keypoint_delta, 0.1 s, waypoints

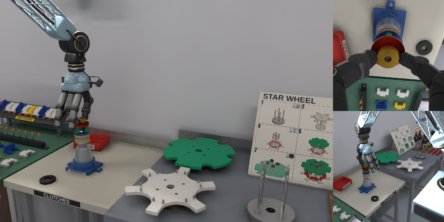R -325 378 1145, 1 100 0, -34 0 -94, 31, tips 0 -29 175, 30 97 176, 0 25 178, -30 94 176. Base. Camera 595, 0 29 96, 100 -1 0

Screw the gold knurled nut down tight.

R500499500502500504497500496t500499500i500501500m500502500r500500500 B499500500
